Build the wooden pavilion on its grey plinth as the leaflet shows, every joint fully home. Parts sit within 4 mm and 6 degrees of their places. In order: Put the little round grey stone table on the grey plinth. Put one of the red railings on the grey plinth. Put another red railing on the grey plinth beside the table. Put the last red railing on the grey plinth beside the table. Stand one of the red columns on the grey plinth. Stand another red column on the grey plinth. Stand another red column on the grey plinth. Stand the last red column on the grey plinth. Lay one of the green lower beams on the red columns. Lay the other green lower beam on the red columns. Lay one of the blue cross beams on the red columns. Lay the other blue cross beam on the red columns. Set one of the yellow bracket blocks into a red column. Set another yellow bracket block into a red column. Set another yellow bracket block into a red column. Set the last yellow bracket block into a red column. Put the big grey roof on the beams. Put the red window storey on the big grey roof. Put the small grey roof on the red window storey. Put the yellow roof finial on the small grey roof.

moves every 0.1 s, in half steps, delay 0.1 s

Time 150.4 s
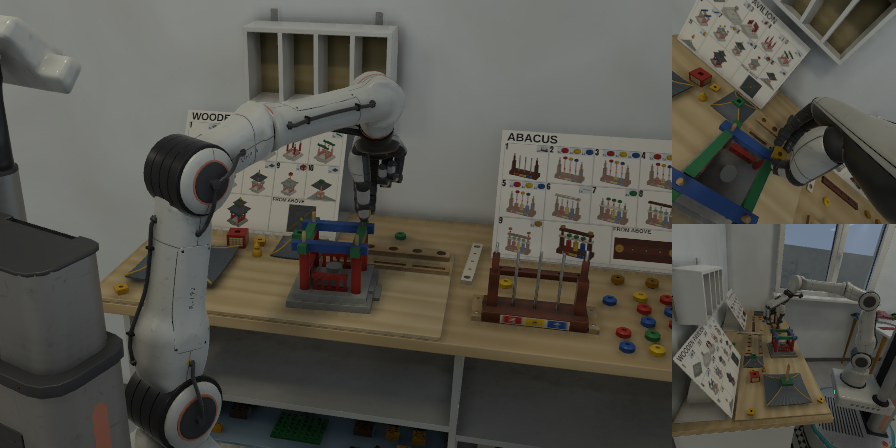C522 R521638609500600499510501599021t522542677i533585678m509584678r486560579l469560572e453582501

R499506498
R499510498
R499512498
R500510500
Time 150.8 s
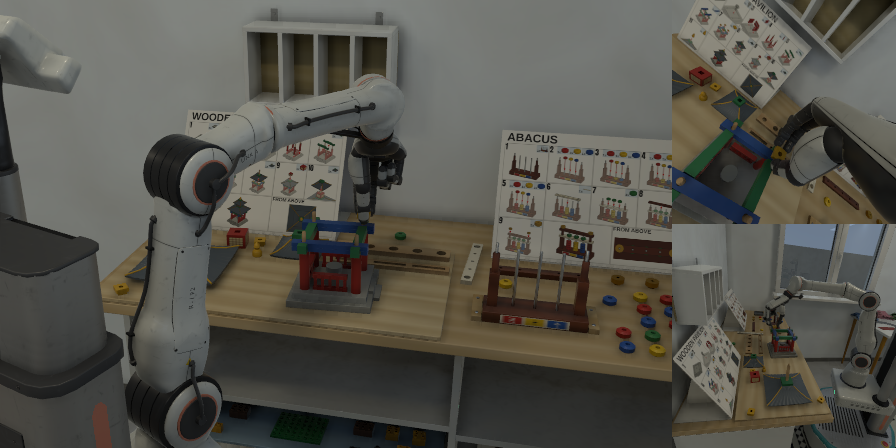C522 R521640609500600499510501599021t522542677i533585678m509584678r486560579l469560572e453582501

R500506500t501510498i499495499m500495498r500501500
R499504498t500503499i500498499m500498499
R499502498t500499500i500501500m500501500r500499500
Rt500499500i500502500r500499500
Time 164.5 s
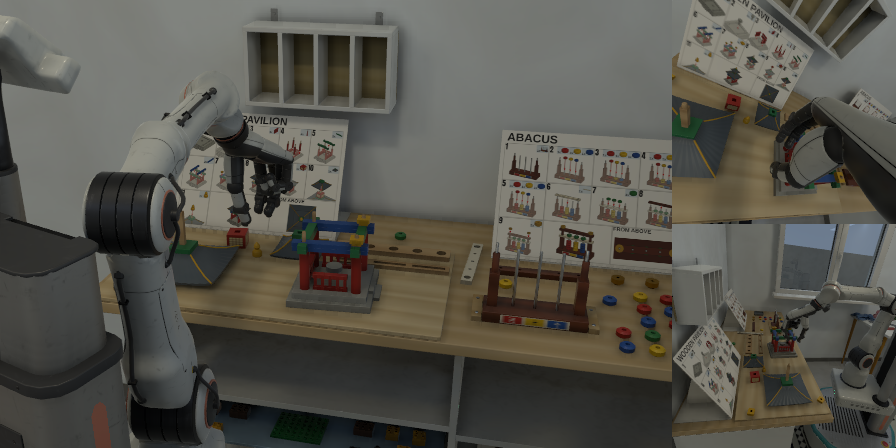C522 R466637601502600500553499585037t521537677i534596678m509596678r486557594l470556584e441584468

R395516509499522503500
R394516505499520503500
R394516501498520504500
R394518496498522504500
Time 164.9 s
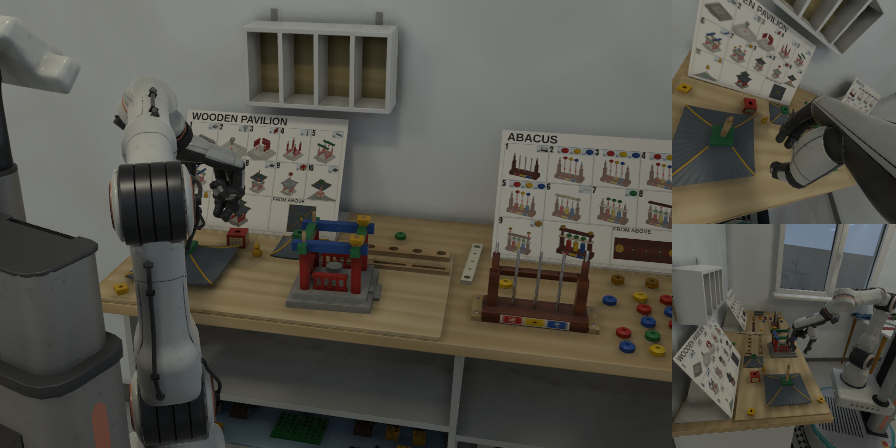C522 R443640603502600501567498575037t521537677i534596678m509596678r486557594l470556584e446582474

R398522491498522504500
R398524488498520504500
R401532485498520504500
R404540483496520505500
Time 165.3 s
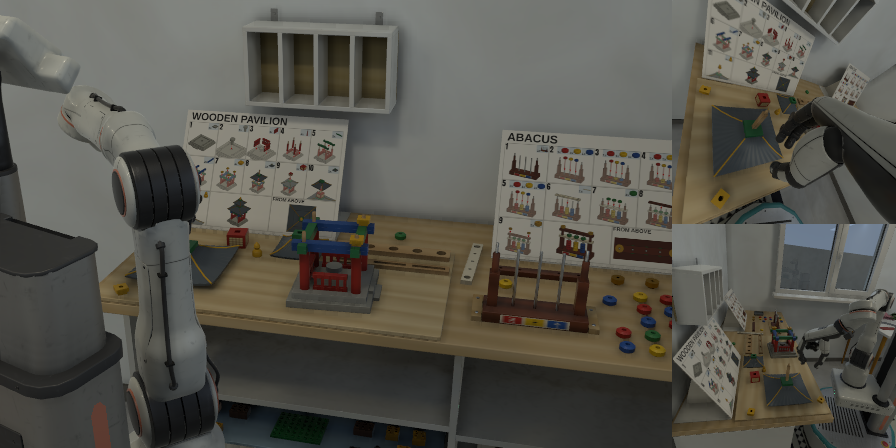C522 R418645601502600502579498561037t521537677i534596678m509596678r486557594l470556584e445581485

R410554481495518503500
R427562482497514502500
R448566485498510504500
R470560490498506504500
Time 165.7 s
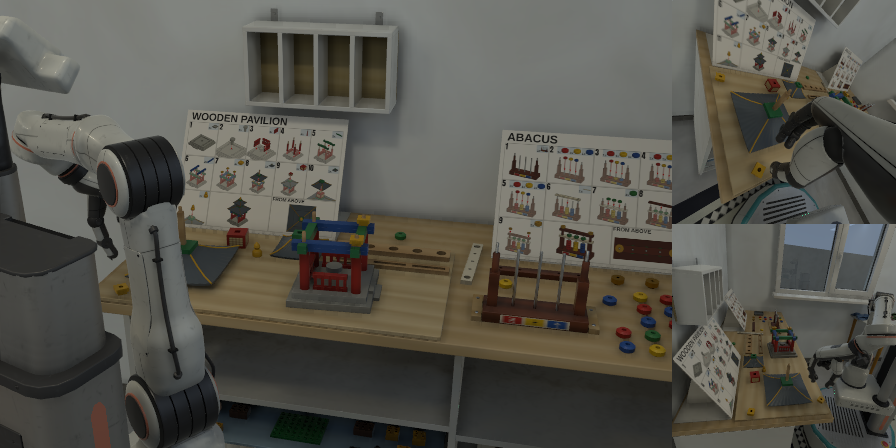C522 R400657598502600501586498551037t521537677i534596678m509596678r486557594l470556584e438581496

R487548494498504504500
R496530498
R501514497
hold
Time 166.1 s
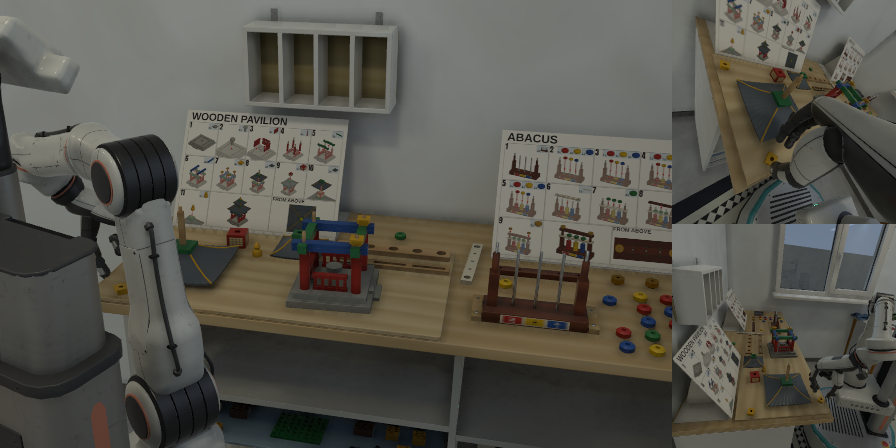C522 R396666597501600500587499549037t521537677i534596678m509596678r486557594l470556584e435582499

R502498499498500501500
hold
hold
R503506498
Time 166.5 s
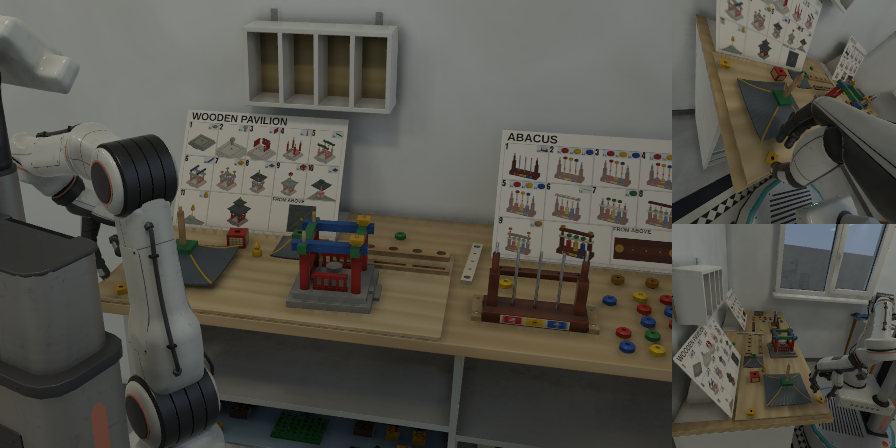C522 R396666596500600499587500549037t521537677i534596678m509596678r486557594l470556584e435582499

R503516498
R503526498
R502532499
R502534499
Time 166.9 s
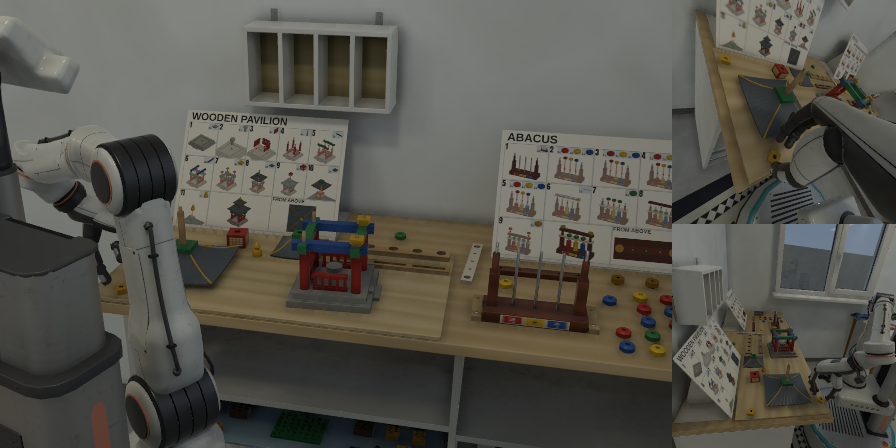C522 R397670596500600499587500549037t521537677i534596678m509596678r486557594l470556584e435582499

R500530500t501504499i500498500m500496499
R502518499t501507499i500496500m500494499
R502508499t501506500i500496500
Ri500496500m500496500
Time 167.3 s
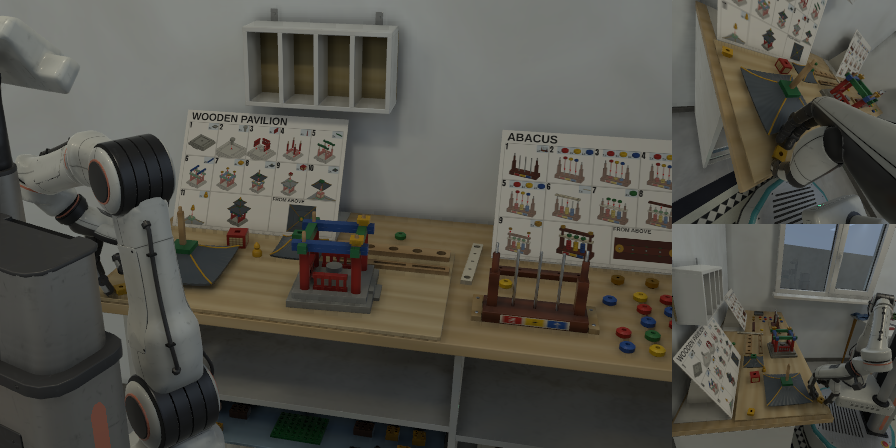C522 R397675596500600499587500549030t521541676i534593678m509591677r486557594l470556584e433582500

Rt500504500i500496500m500496500
Rt500505499i500496500m500496500
Rt500506499i500495500m500496500
Rt500501499i500495500m500501500
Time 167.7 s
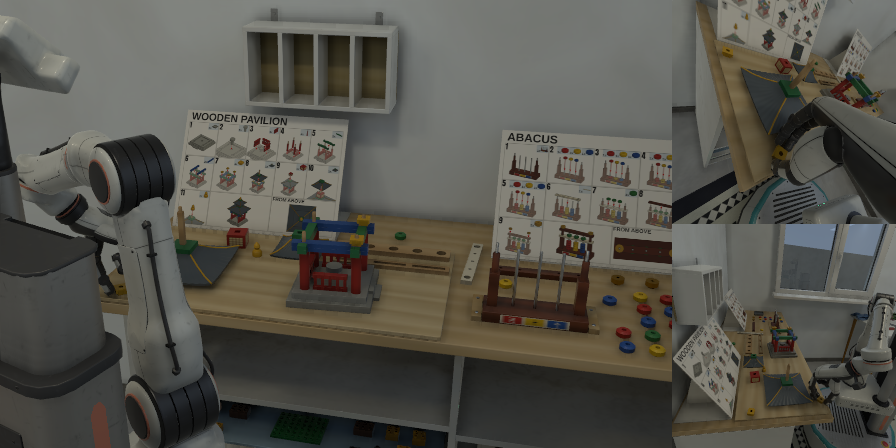C522 R397675596500600499587500549025t521542677i534589678m509587678r486557594l470556584e434582500

Rt500504499i500499500m500499500
Rt501509498i499498499m500497499r500501497l501500498
Rt502514497i499497498m500495498r500500496l501500496
R502498499t502514497m500495498r500500496
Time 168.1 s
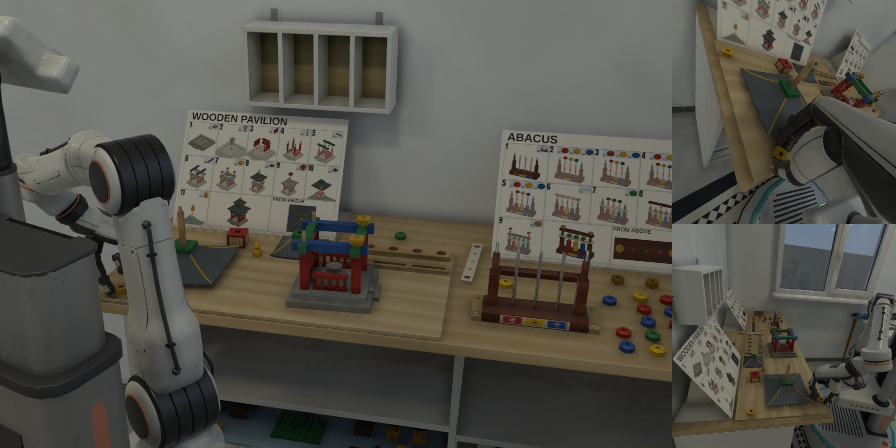C522 R397675596500600500587500549023t521542677i534587678m509587678r486557593l470556584e434582500

R504486500t502514497i499495499m500495498r500500496l501501496
R511468498i499494499m500494498r500500496l501501496
R530450495500506500500t501512497i499493498r500501496
R552442493500510500500r500501496l500501497
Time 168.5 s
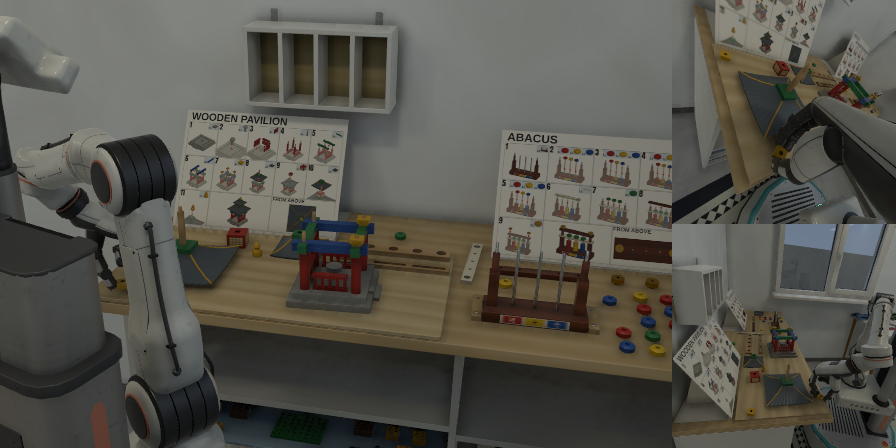C522 R398671596500600499588500548021t522545677i533588678m509587678r486557587l470557578e435582499

R574444494500514500500r500501496l500501497
R589450491500518500500
R598454490502520499500r500501496l500501497
R598458490502518499500
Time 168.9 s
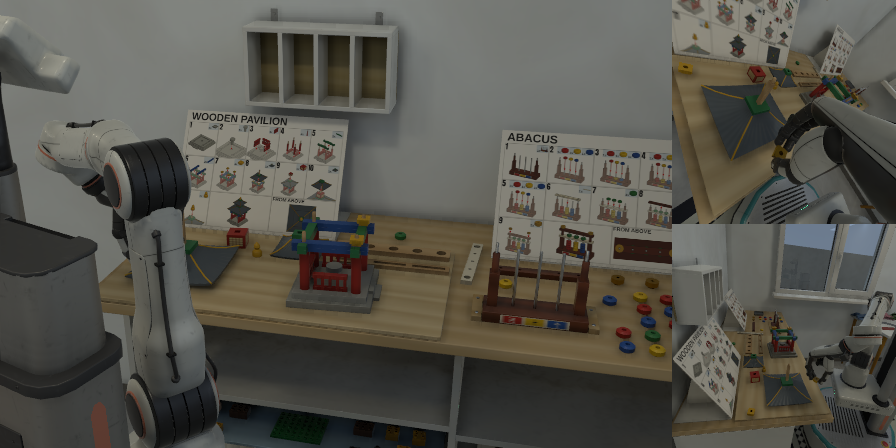C522 R415660595499600500593501538021t522545677i534588678m509587678r486558583l470558575e441581493

R597460489499518498500
R600458489499520498500r499502499l500501499
R598458490501520497500
R600458489501520497500
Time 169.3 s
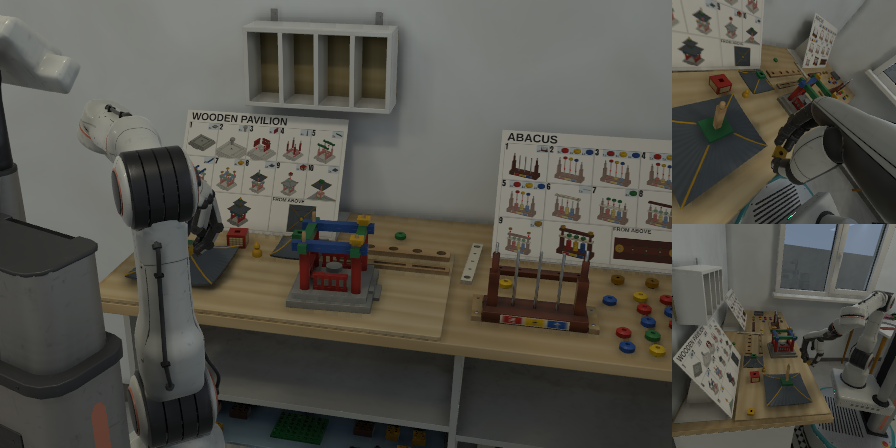C522 R435651593498600501597502525021t522545677i534588678m509587678r486559580l469559573e445581485

R597458489500518496500r500502499
R600456489500520496500
R598458490501520497500
R598460490501520497500
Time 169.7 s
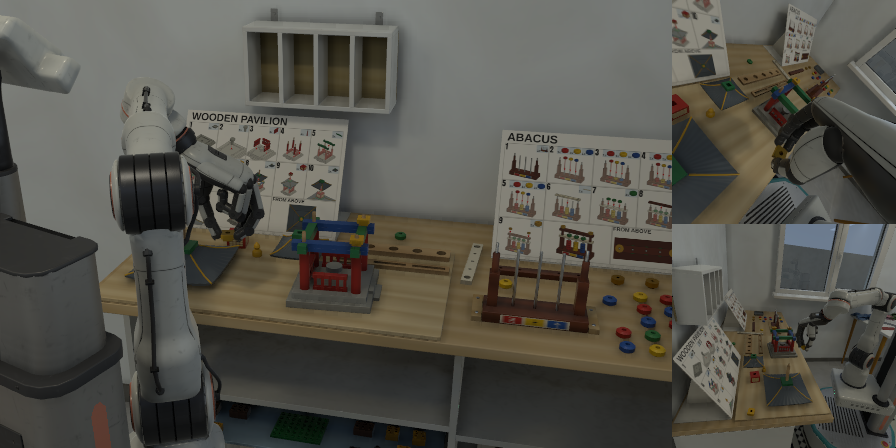C522 R456642590499600501599501511021t522545677i534588678m509587678r486561580l469560572e445582481

R598460490501520497500
R598460490501518497500
R593462491500518496500
R586472491500518496500
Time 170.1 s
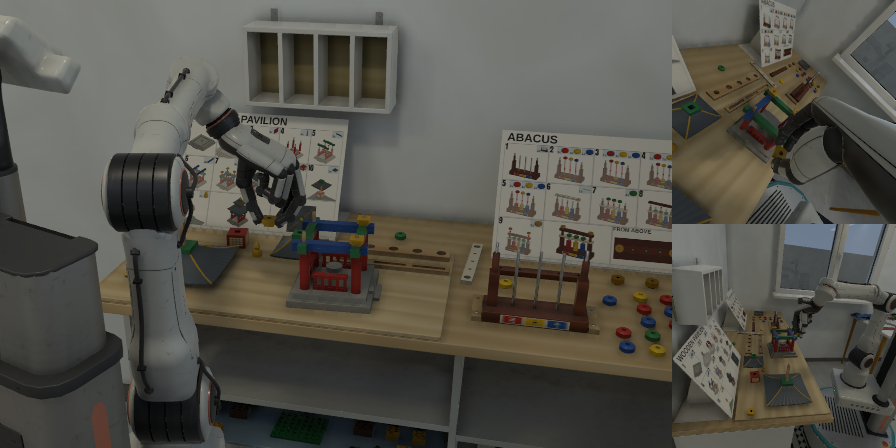C522 R477633588498600502600502497021t522545677i534588678m509587678r486561579l469560572e443581481

R571490493501514497500
R553506495501510497500
R531518497
R513522499
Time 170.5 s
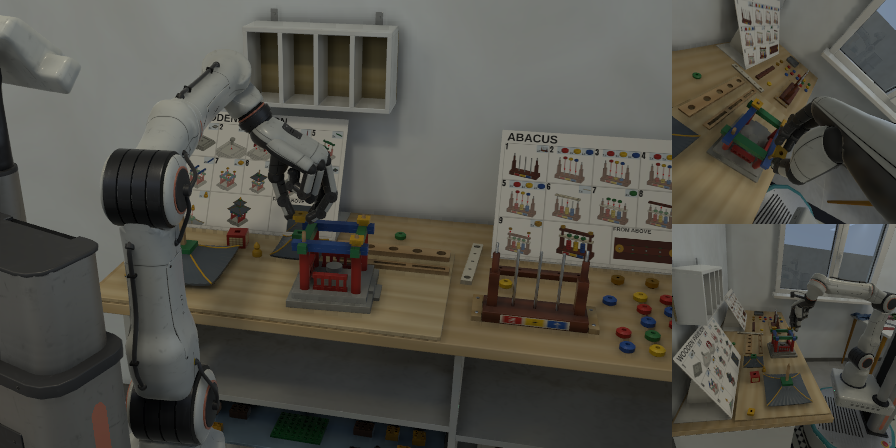C522 R489631587499600502599502488021t522545677i534588678m509587678r486561579l469560572e442581484

R503514498501502497500
hold
hold
R498506501496500498500
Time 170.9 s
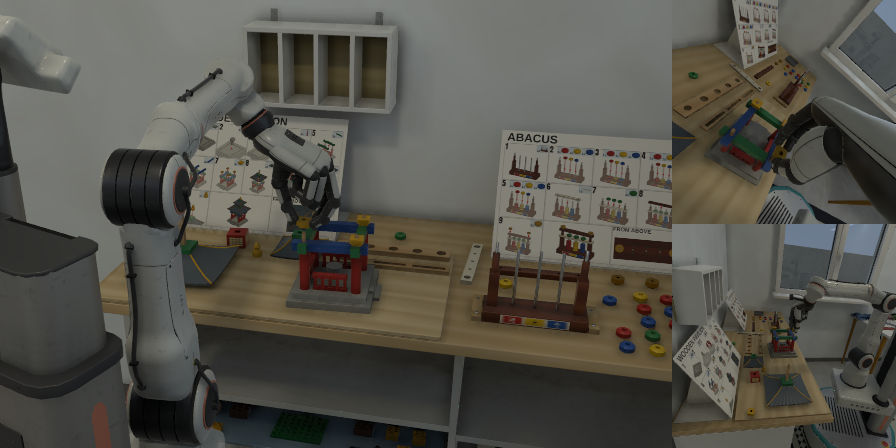C522 R491634587500600502599500487021t522545677i534588678m509587678r486561579l469560572e442581484

R498510501493500497500
R498510501
R499506498
R501506497
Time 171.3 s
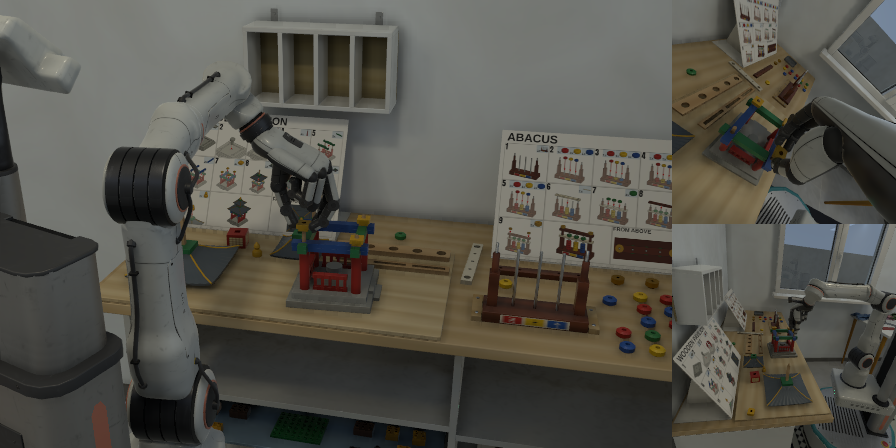C522 R491636587501600499599499487021t522545677i534588678m509587678r486561579l469560572e442581485

R502506499
R500506500
R499506498
hold
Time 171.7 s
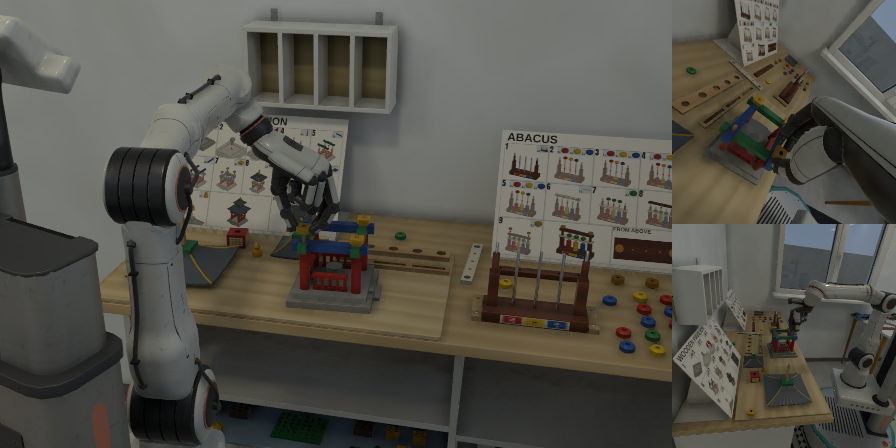C522 R491638587501600499599499487021t522545677i534588678m509587678r486561579l469560572e442581485

R502502499
R502500499t500512497m499493497
hold
hold
R499502498
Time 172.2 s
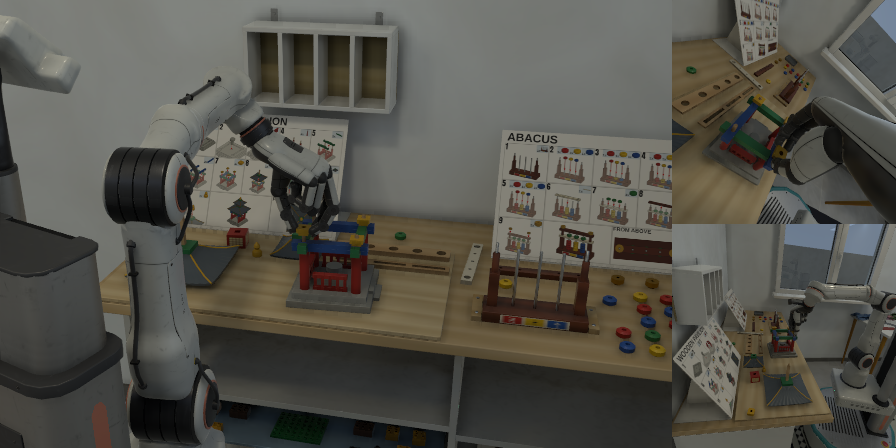C522 R491638587501600499599499487021t521545677i533588678m509586678r486561579l469560572e442581485

R499508498
R499512498
R502514499
R502510499
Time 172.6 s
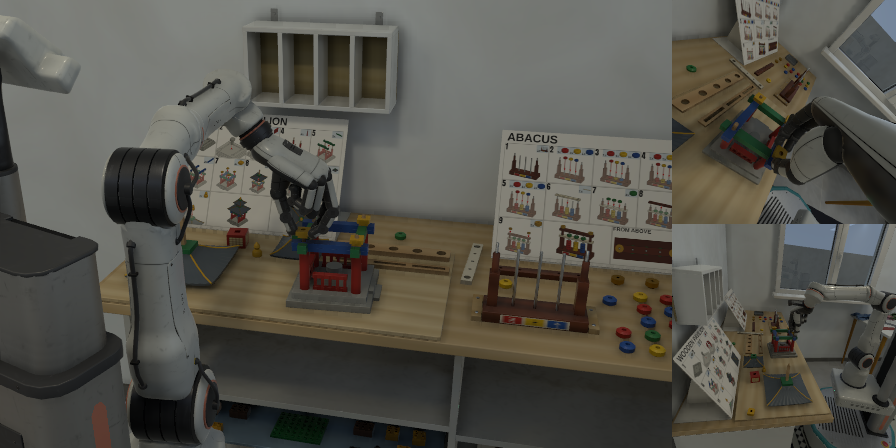C522 R491640587501600499599499487021t521544677i533587678m509586678r486561579l469560572e442581485

R502506499t500509498i500496499m500495498
R499504498t500503499i500499499m500498499
R499504498t500499500i500501500m500501500
R502502499t500499500i500501500
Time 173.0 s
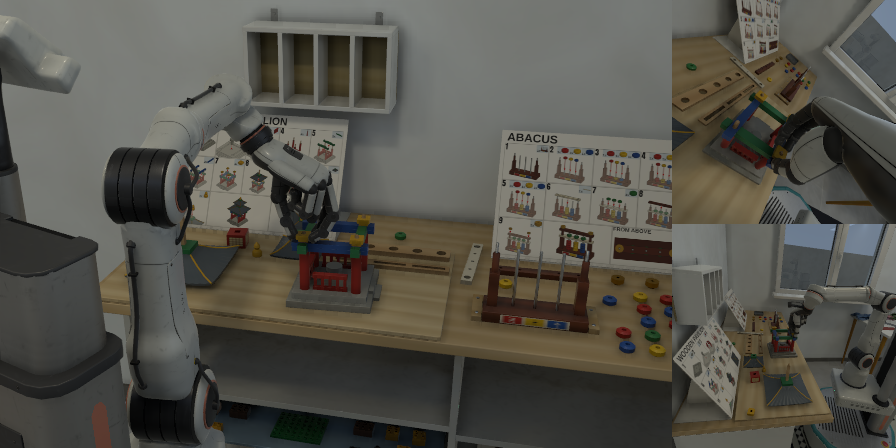C522 R491642587501600499599499487022t521544677i534587678m509586678r486561579l469560572e442581485

Rt500499500i500502500m500502500
Rt500498500i500503500m500503500
Rt500494500i500506500m500507500r500499502l500499502
Rr500500505l500500504
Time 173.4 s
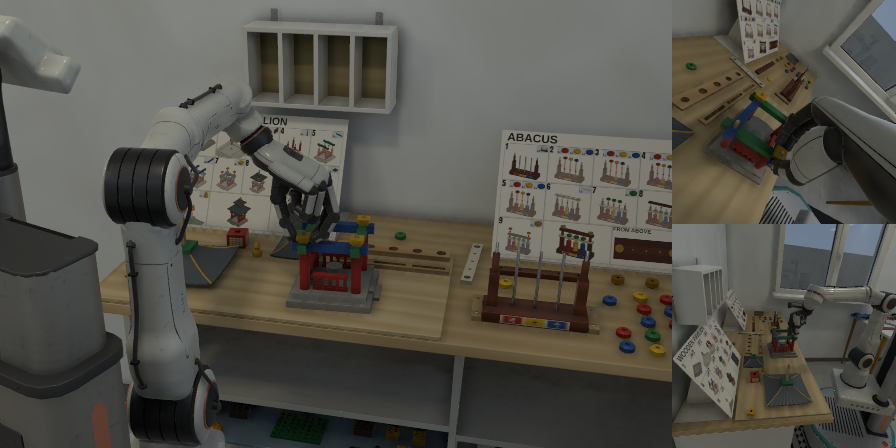C522 R491642587501600499599499487026t521542677i534589678m509588678r486561579l469560572e442581485

Rm500505500r500497508l500498505
Rt501499500r500499504l501497508
R499490498r500496506l501498505
R499474498r500498507l501500504
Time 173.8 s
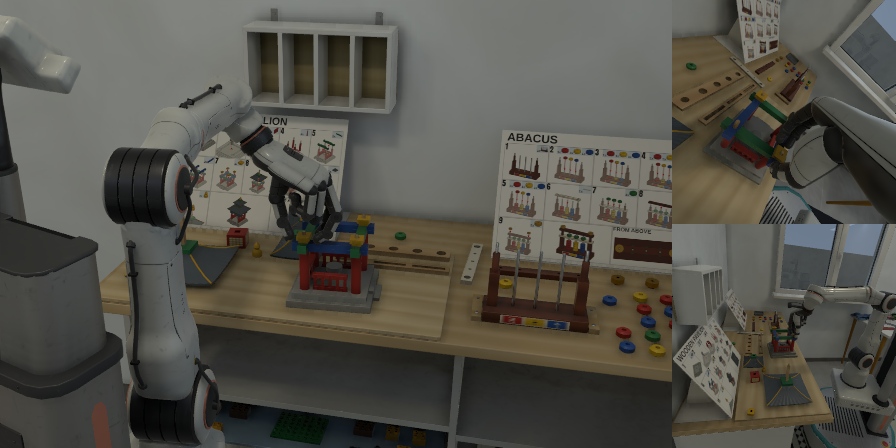C522 R491642587501600499599499487037t521537677i534595678m509596678r486559586l469557578e442581485

R495460503500498500500l501500502
R489454512498494501500r500500503l501500502
R474464526498488501500r500500501
R456482542501482502500l500499501
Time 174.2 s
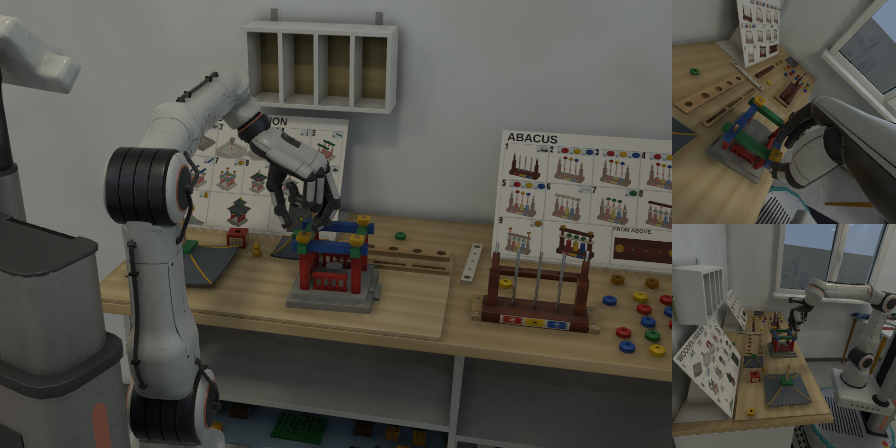C522 R489635588501600499599499489037t521537677i534595678m509596678r486557593l470557583e442581486

R439502557501476502500t500498500i500503500m500502500l500499501
R429514568500470500500
R425522573501470502500l501499501
R424524571502470503500
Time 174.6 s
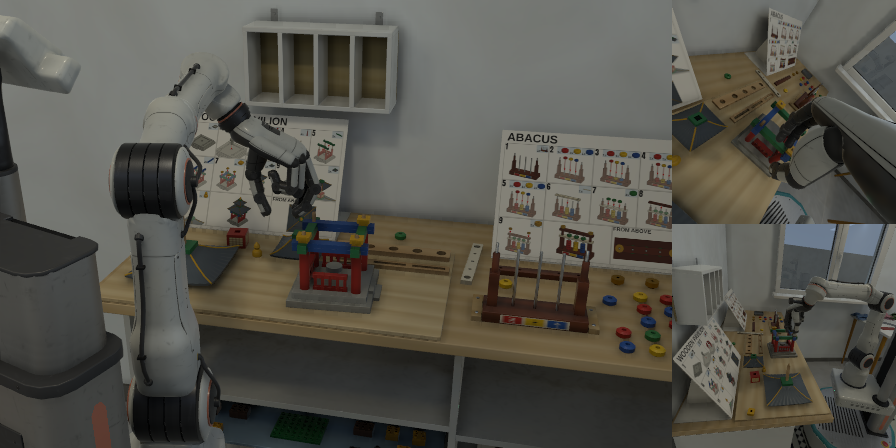C522 R477634600502600498600499506041t521535677i534597678m509597678r486557593l469556584e443581492

R423526572504468502500
R423524572504468502500
R426524570504470502500
R424526574502468503500
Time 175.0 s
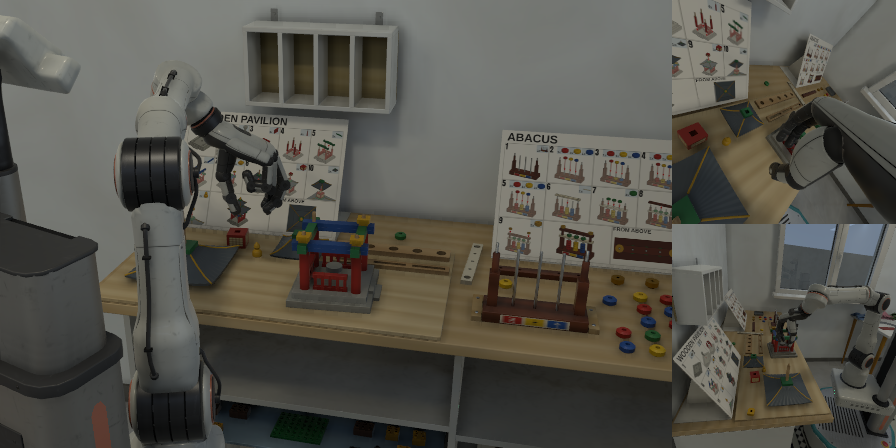C522 R461639616502600498596499528042t521535677i534598678m509598678r486557594l470555585e441582500

R424524574502468503500
R424524571504468502500
R426524570504470502500
R426524570504470502500
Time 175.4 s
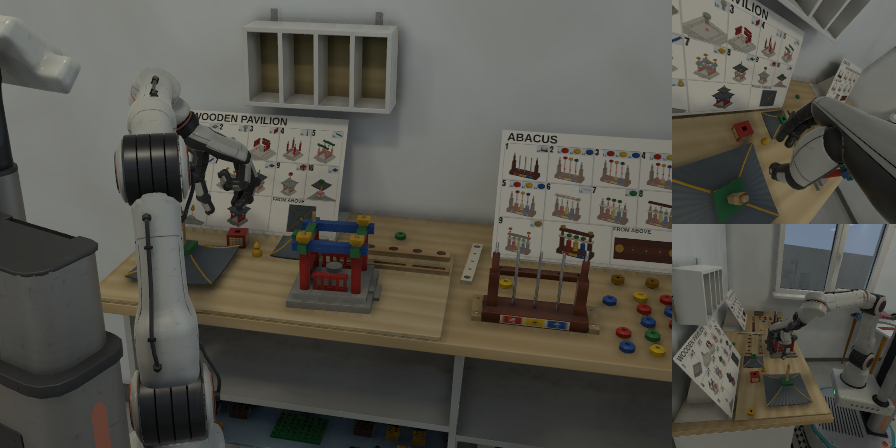C522 R444645632502600498587500550042t521535677i534598678m509598678r486557594l470555585e438584511

R427524572504468502500
R427522572504468502500
R425522573502468503500
R424524571502470503500
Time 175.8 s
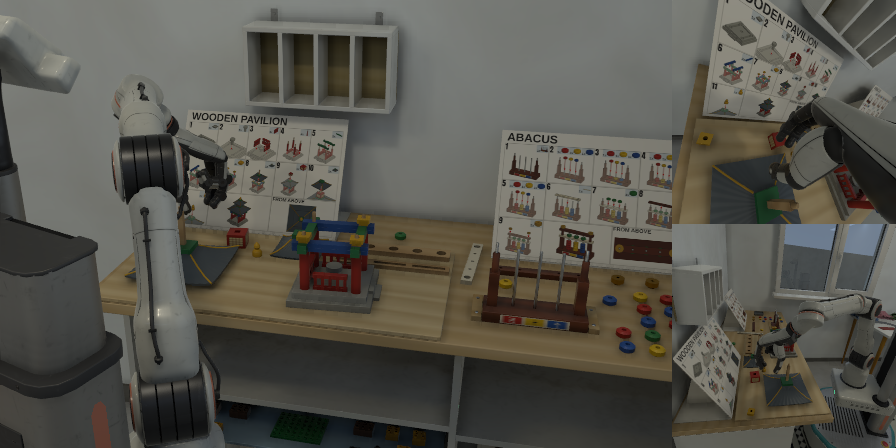C522 R428650648502600498573500569042t521535677i534598678m509598678r486557594l470555585e433588523

R426524570504470502500
R428528569504470502500
R437532561505474504500
R452540547505480504500
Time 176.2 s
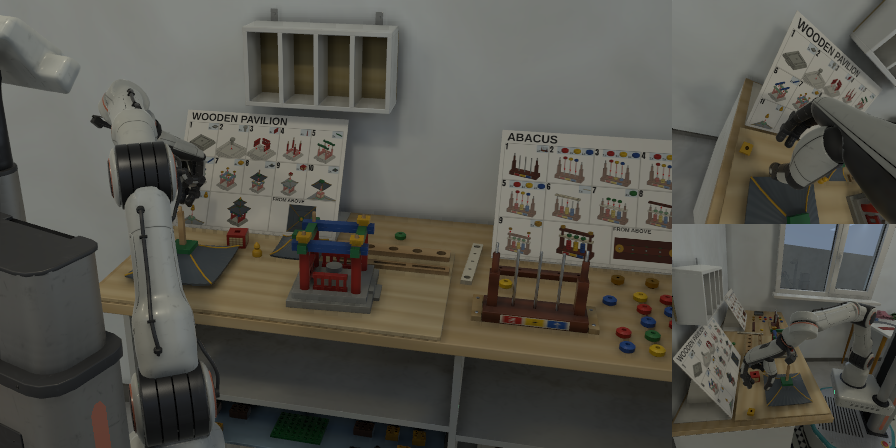C522 R412656663502600498555501583042t521535677i534598678m509598678r486557594l470555585e428595536

R470538528504486502500
R485534514
R496522505
hold
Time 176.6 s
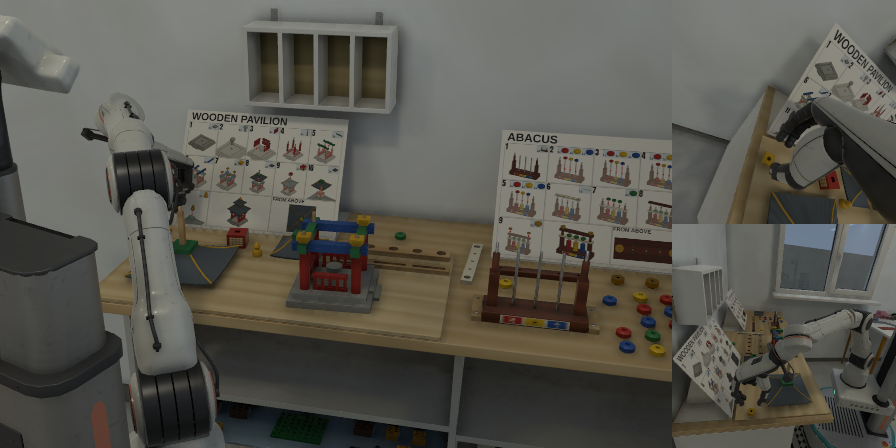C522 R404664671502600499546500589042t521535677i534598678m509598678r486557594l470555585e425600541

hold
R501496497501500502500
hold
hold
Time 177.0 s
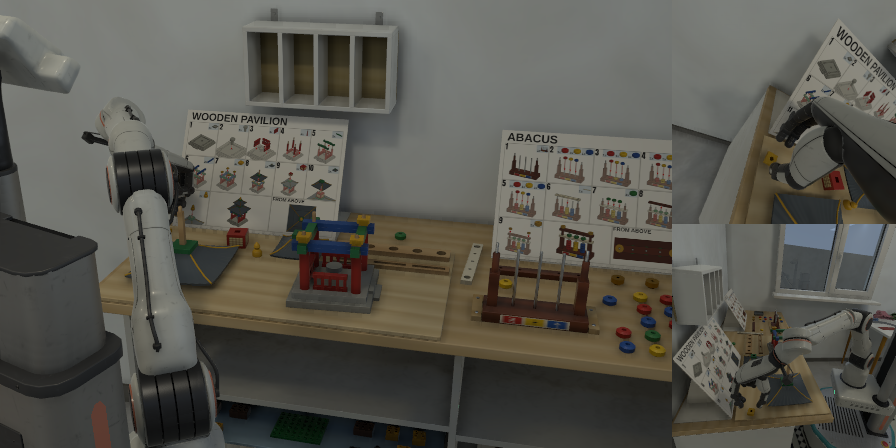C522 R404665671501600499546500589042t521535677i534598678m509598678r486557594l470555585e425600541

hold
hold
R502496496
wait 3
R501504497500498500500
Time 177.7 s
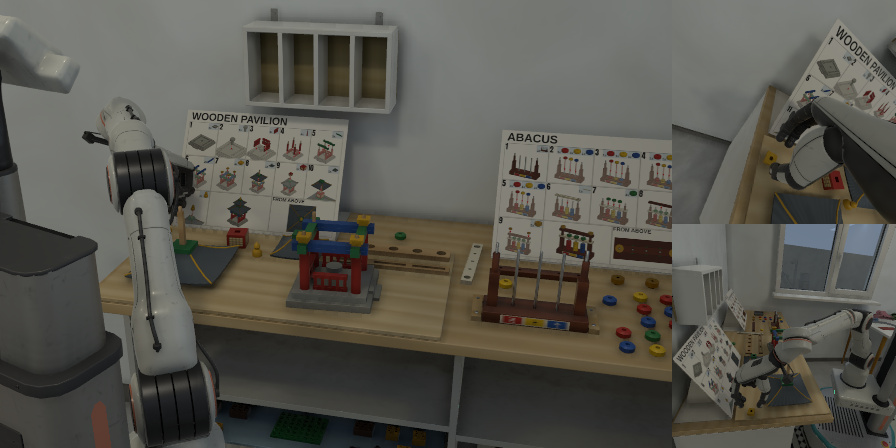C522 R404665671500600499546500589042t521535677i534598678m509598678r486557594l470555585e425599541

R501512497
R502524496
R501532497
R501532497
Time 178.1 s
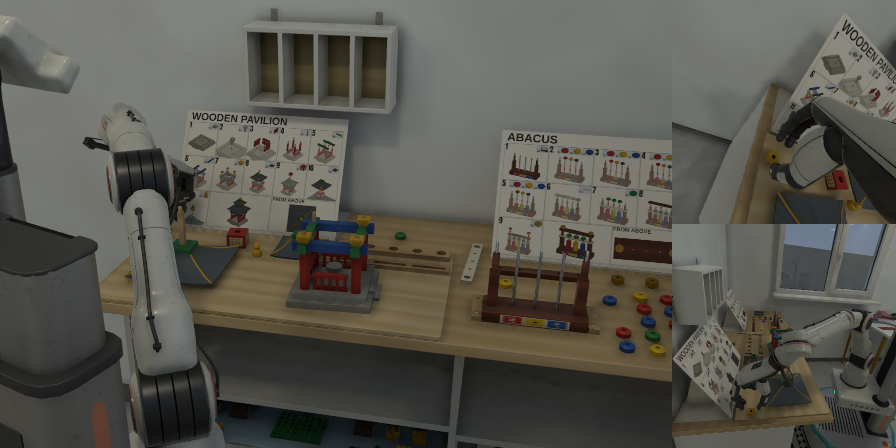C522 R405669670501600499545500589042t521535677i534598678m509598678r486557594l470555585e426599541

R502528499t500505500i500498500m500497500
R502516499t500507500i500496500m500495500
R501508497
Rt500506500i500496500m500495500
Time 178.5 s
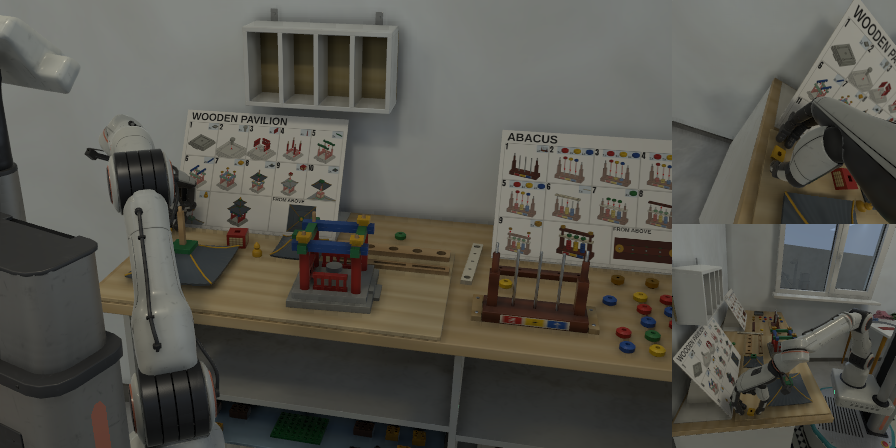C522 R405675670500600499545500589036t521539677i534596678m509595678r486557594l470555585e425600541

Rt500505500i500496500m500495500
Rt500505500i500496500m500495500
Rt500505500i500496500m500495500
Rt500501499i500496500m500499500
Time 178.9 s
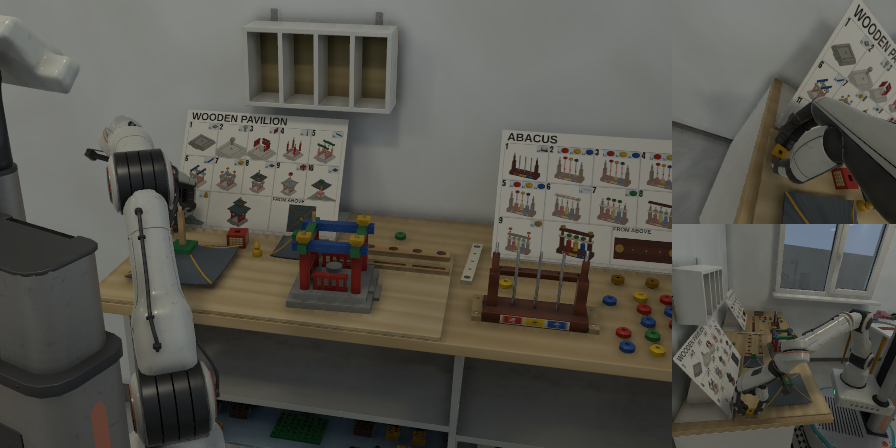C522 R405675670500600499545500589024t522545677i534591678m509589678r486557594l470555585e426599541

Rt500505498i499499500m500498499
Rt500510497i499497499m500496498r500501497l500501497
Rt501514496i499496498m500494497r500500496l501500496
Rr500500496l501501496
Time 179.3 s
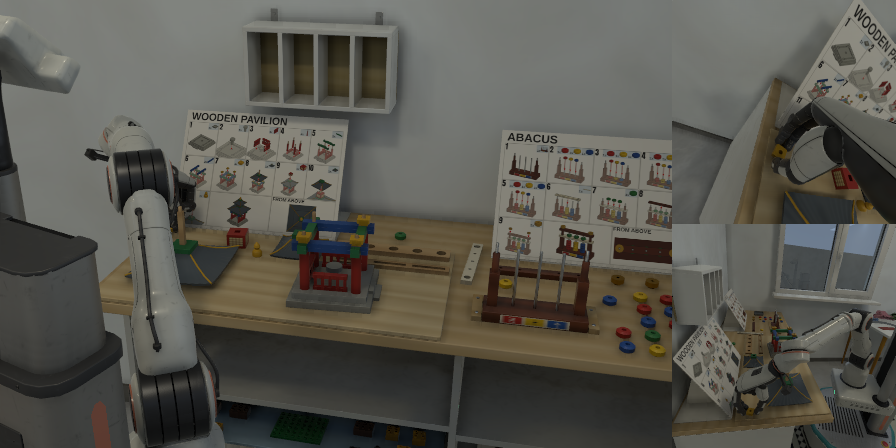C522 R405675670500600499545500589022t521546676i533590678m509589678r486557592l470556583e426599541

Ri499495499r500500496l501501496
R502496499r500500496l501501496
R503482498i499494499r500501496
R509464492500498500500r500501496l500501497
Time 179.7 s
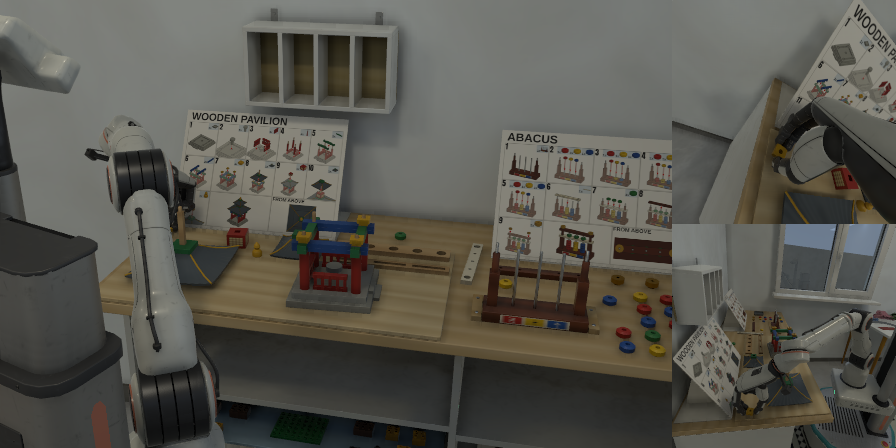C522 R405675670500600499545500589021t522547676i533591678m509589678r486557587l470557578e426599541

R528448480500496500500r499501496l500501497
R550442466500494500500
R570446454502492499500r499501497l500501497
R580456447502490499500
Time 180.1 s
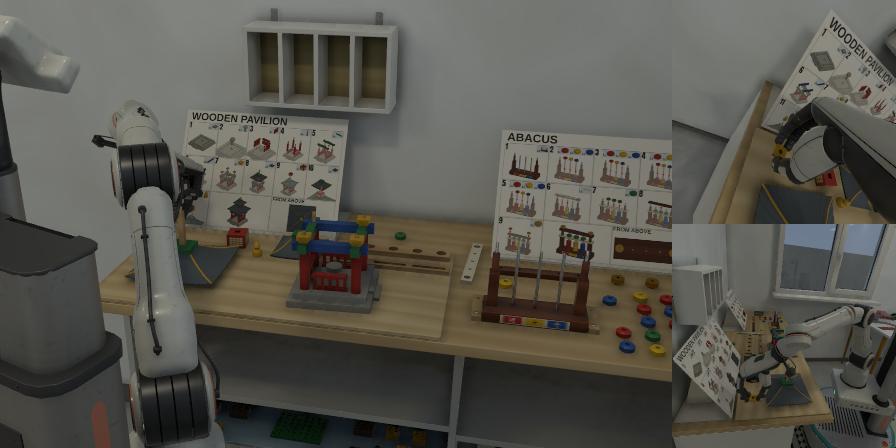C522 R412664665501600500542500591021t522547676i533590678m509589678r486557583l470558575e429595536

R589462442500490500500
R589464442498490501500r500502498l500501499
R589462442500490500500
R589462442500490500500
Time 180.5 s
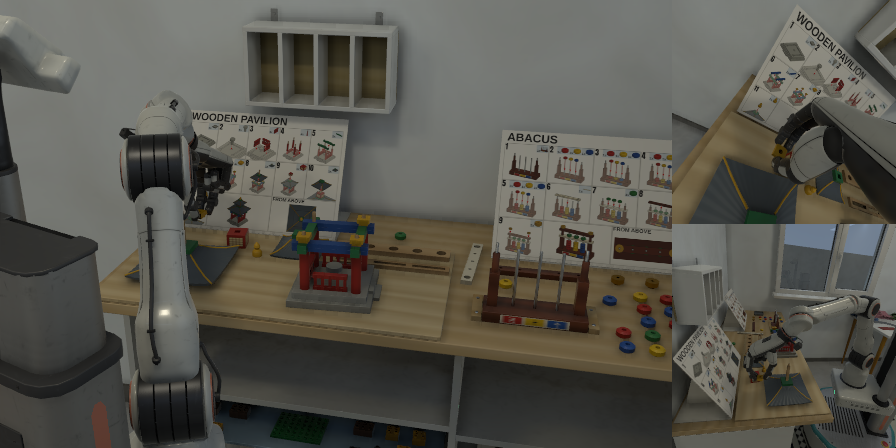C522 R431657653500600501535499594021t522547676i533590678m509589678r486559580l469559573e438587520

R589462442499492498500t501511497r499502499
R589464442499492498500
R586464441499490498500
R589464442499490498500
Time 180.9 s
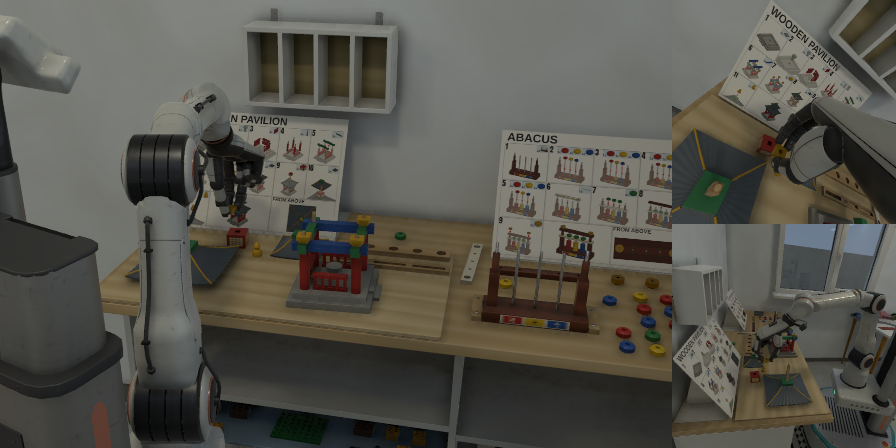C522 R447650643501600501529499596021t522547676i533590678m509589678r485561579l469560572e443583506

R587464443500490500500
R590464441498490501500
R587464443499492498500
R587464443499492498500
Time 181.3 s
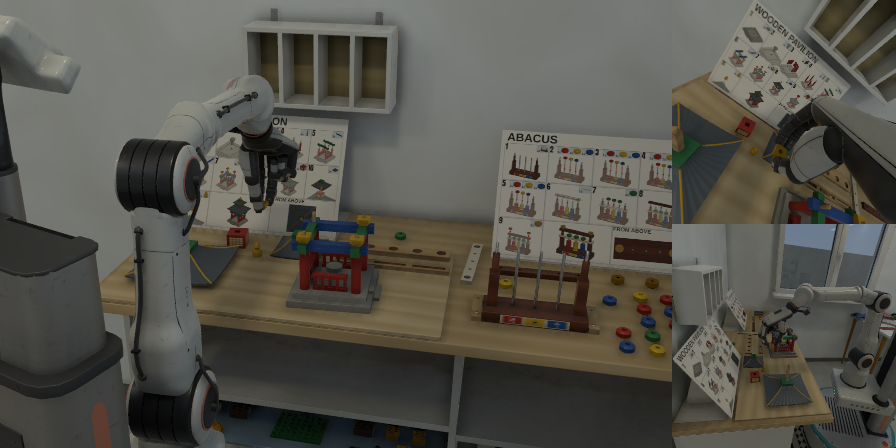C522 R466643630500600502521498598021t522547676i533590678m509589678r485561579l469560572e444581495

R587464443499490498500
R584468445497490499500
R573474451498492501500
R563484461500494500500
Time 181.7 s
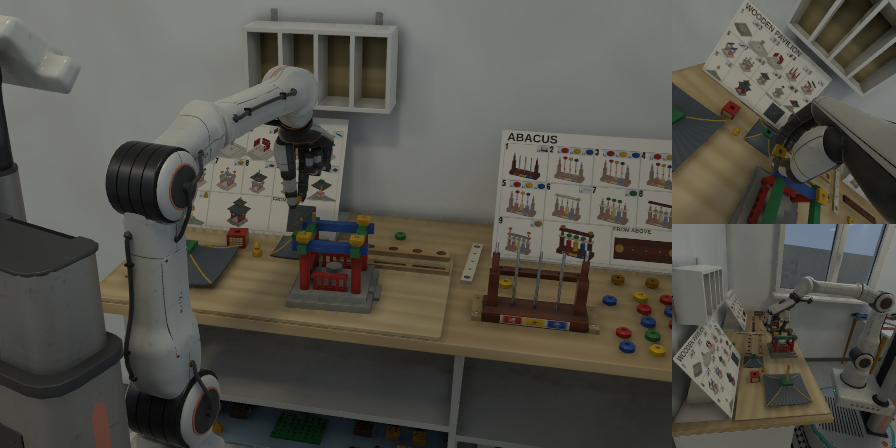C522 R487635617501600503513497599021t522547676i533590678m509589678r485561579l469560572e443581490

R544496472499496498500
R527506483
R512506493
hold
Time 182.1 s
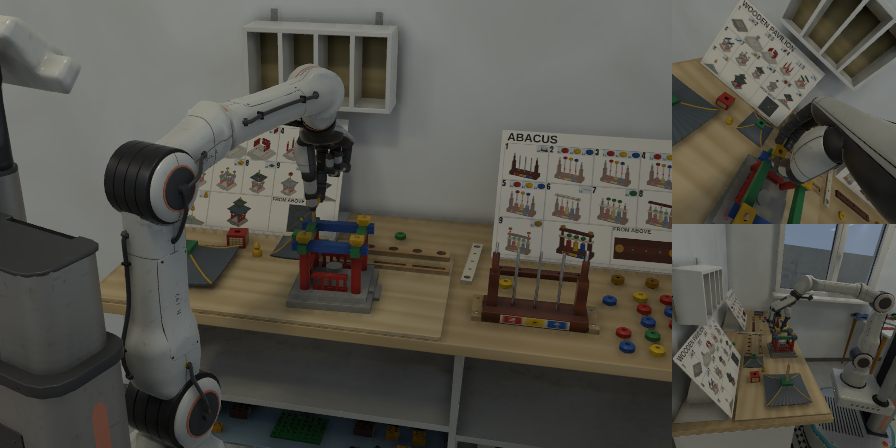C522 R495634612501600503510497599021t522547676i533590678m509589678r485561579l469560572e443581490

hold
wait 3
R499500498
hold
R499500498500498500500
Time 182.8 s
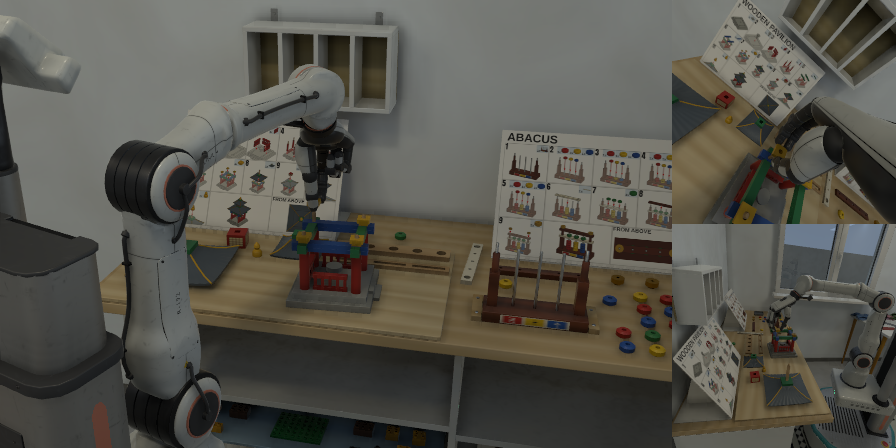C522 R495634612501600502511498599021t522547676i533590678m509589678r485561579l469560572e443581490

hold
R502500499500500500500
hold
R499502498
R499506498
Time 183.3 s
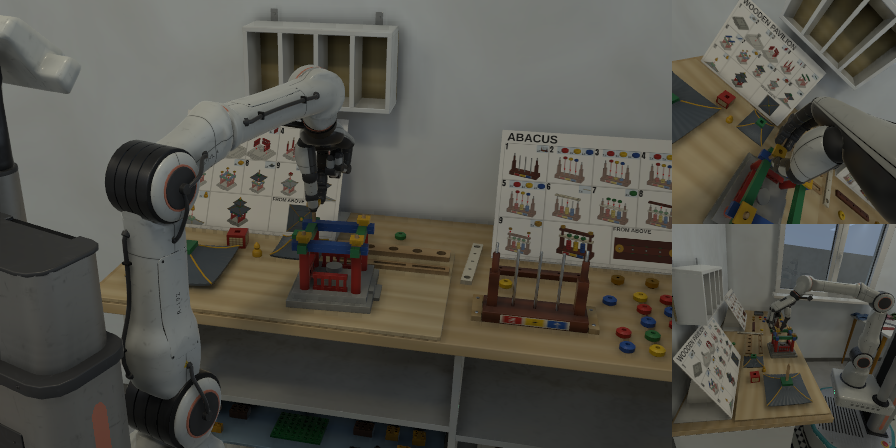C522 R495635612501600502510498599021t522547676i533590678m509589678r485561579l469560572e443581490

R499508498
hold
R500504500
R500506500
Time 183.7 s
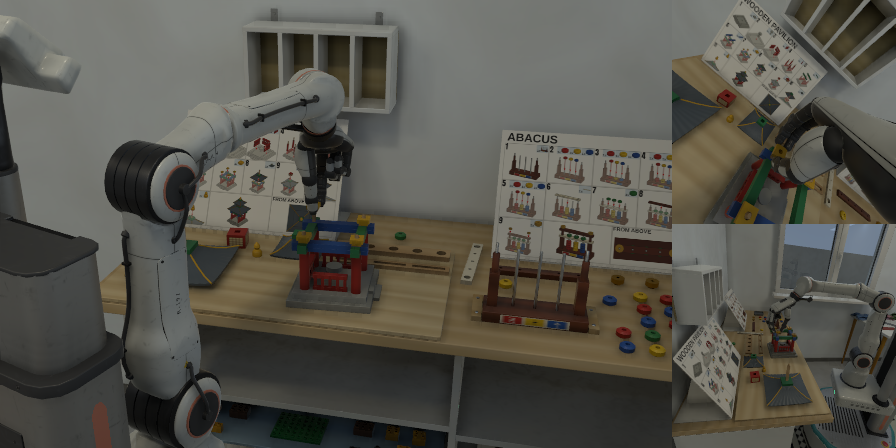C522 R495636612501600502510498599021t522547676i533590678m509589678r485561579l469560572e443581490

R501508497
R501506497
R499504498
R500502500
